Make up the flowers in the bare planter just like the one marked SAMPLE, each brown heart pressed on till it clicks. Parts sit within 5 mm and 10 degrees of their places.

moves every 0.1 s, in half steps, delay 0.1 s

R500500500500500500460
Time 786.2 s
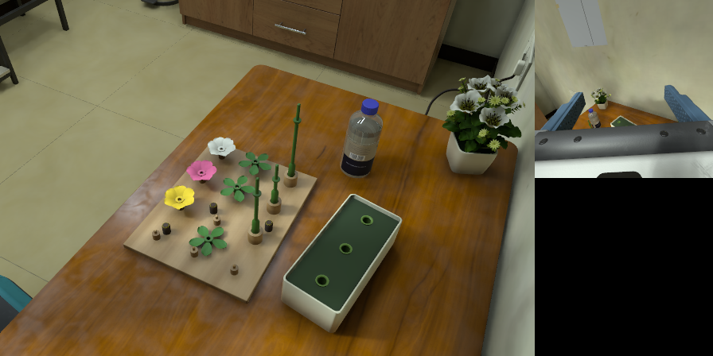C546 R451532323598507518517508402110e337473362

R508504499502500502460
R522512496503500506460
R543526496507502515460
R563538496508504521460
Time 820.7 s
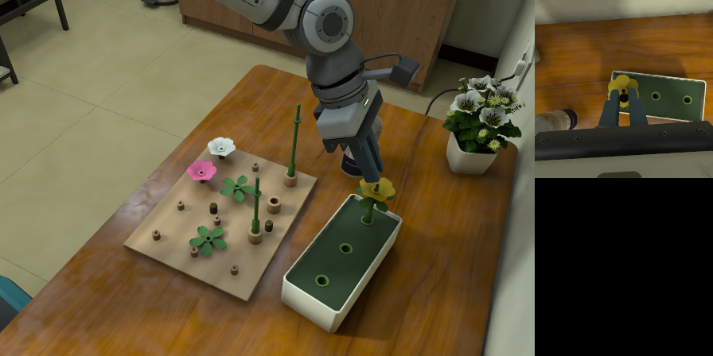C546 R546620367545587480459500409012e436528367

hold
R506500497
R514502495
R514506495
R508510497
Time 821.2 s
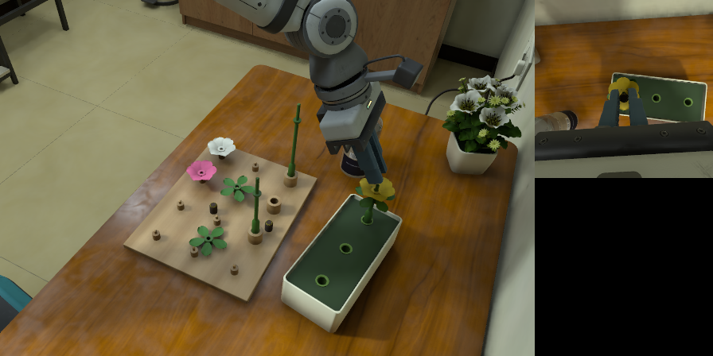C546 R547620366545587480459500409012e437530367

R502512498
R500514500
R500516500
R500520500
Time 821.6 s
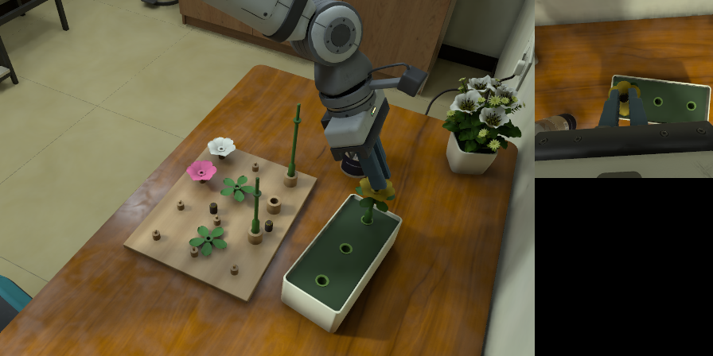C546 R549623366545587480460500409012e438533367

R500520500
R498526500
hold
hold
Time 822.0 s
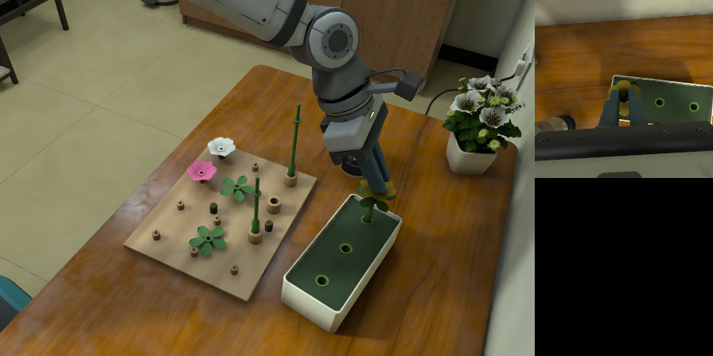C546 R549625366546586480460501409012e439534367

hold
R498516498
R498508498
R498500500
R498494500
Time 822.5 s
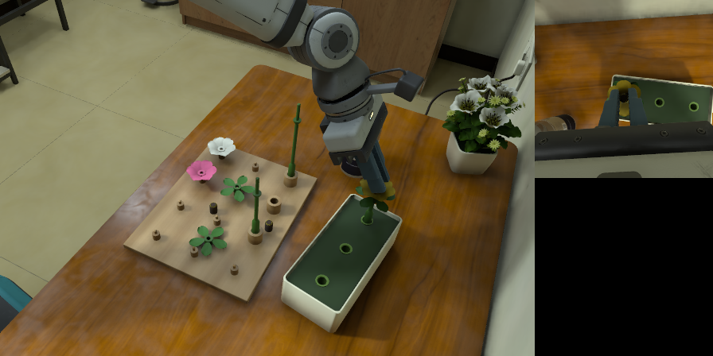C546 R549624366546587480460500409012e439533367

R500492500500500500500
hold
hold
hold
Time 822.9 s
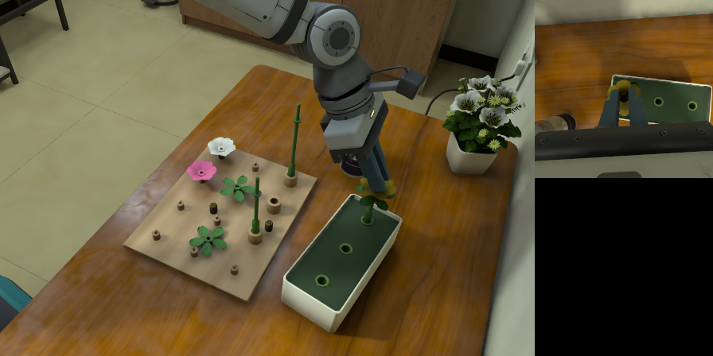C546 R549624366545587480459500409012e439533367

R500504500
R498506500
R500506500
hold
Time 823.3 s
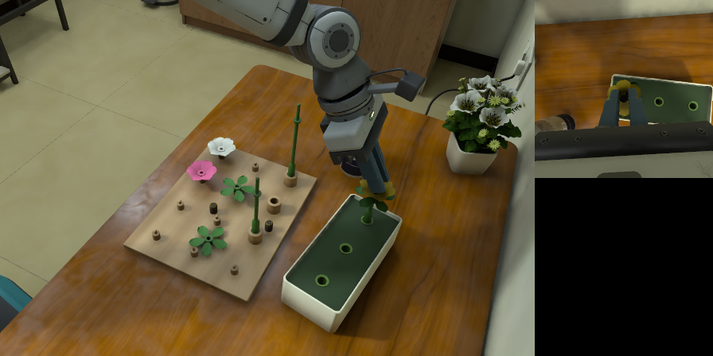C546 R549624366545587480459500409012e439533367

hold
R500500500500500500518
hold
R500498500
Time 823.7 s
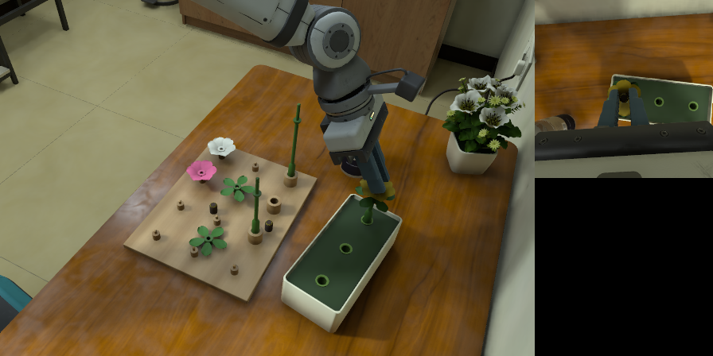C546 R549624366545587480459500409018e439533367

R498494500
R498484500
R498474500
R486470499
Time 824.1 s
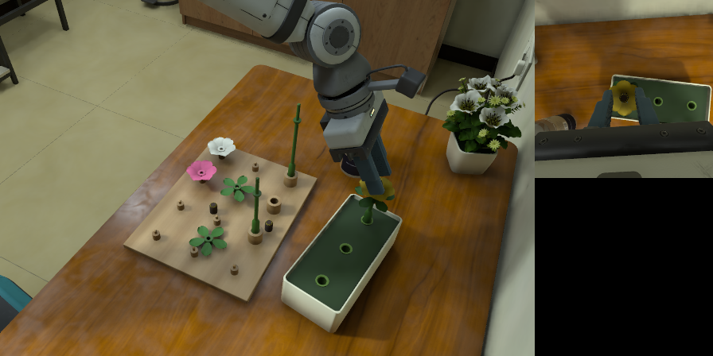C546 R549622366545587480459500409030e438532367

R468470499
R440470498498502498500
R416474496
R400482497
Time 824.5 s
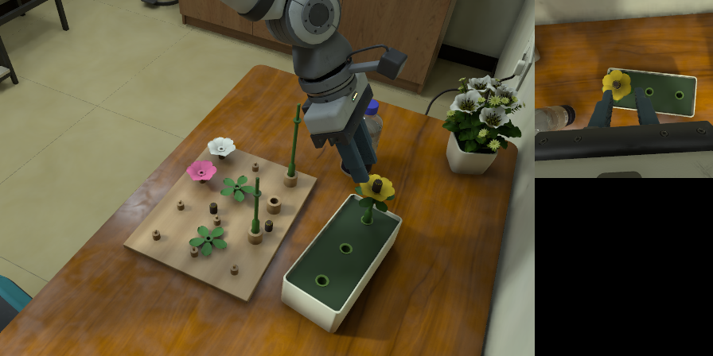C546 R540616366546586479459500409030e433522366

R396488496500502498500
R396494496
R402498495498502500500
R418506494498502500500
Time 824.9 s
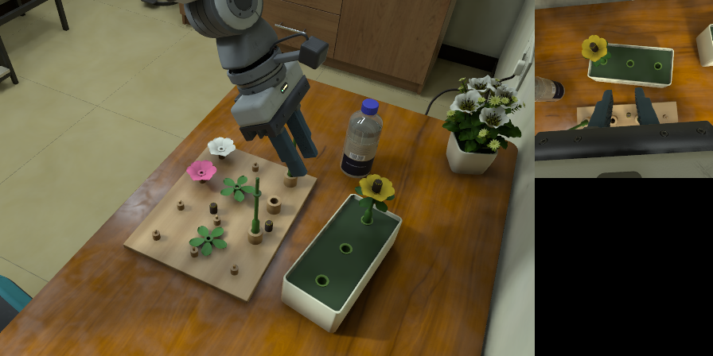C546 R518614365547586479458501409030e421505366

R438512496
R460516498500502500500
R478516500
R492512501
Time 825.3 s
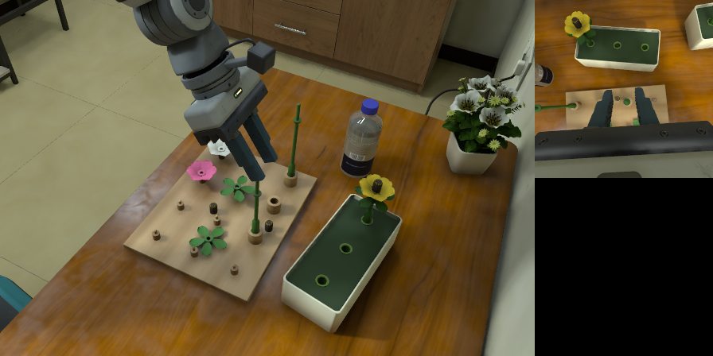C546 R506616364548585478457500410030e415499366

hold
hold
hold
R500510500500500500490
R500524500
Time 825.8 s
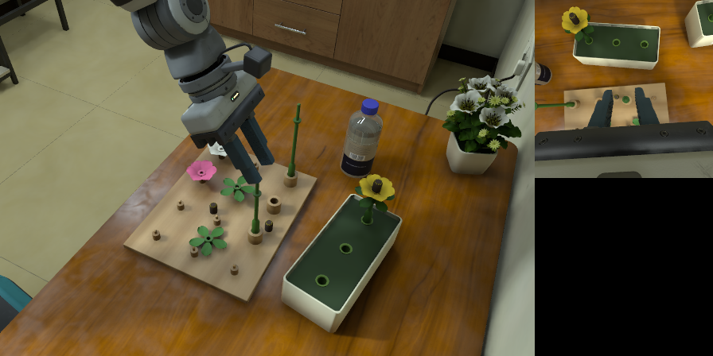C546 R506617364547585478457500410030e415499366

R498534500
R498534498
R500528500
R500522500
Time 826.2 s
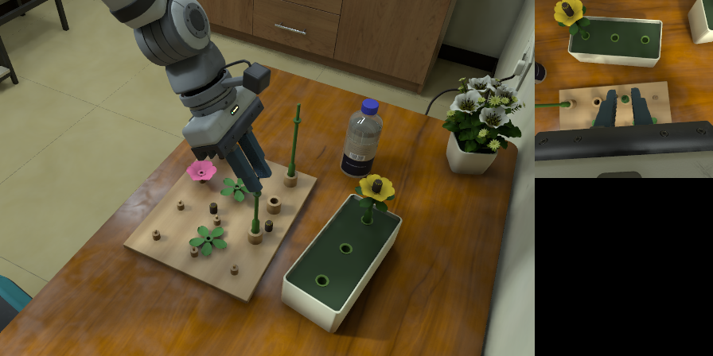C546 R506623364547585478457500410020e418503367

R500512500
hold
hold
hold
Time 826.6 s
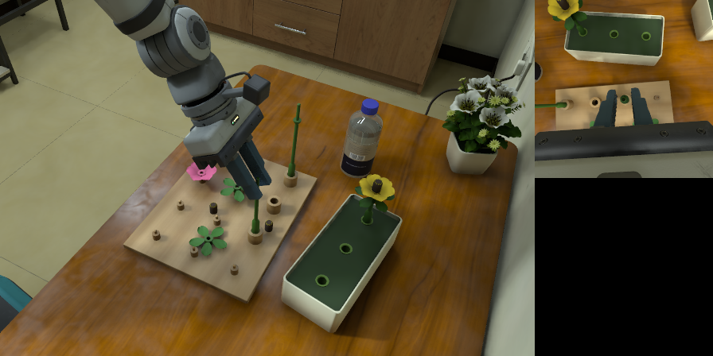C546 R506627364547585478457500410020e420504367

R500500500500500500480
hold
hold
hold
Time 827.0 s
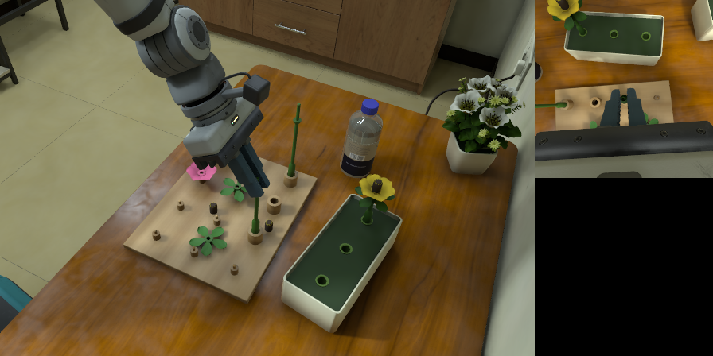C546 R506627364547585478457500410009e420504367

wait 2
R500496500
R500484500
R498472500
R498462500
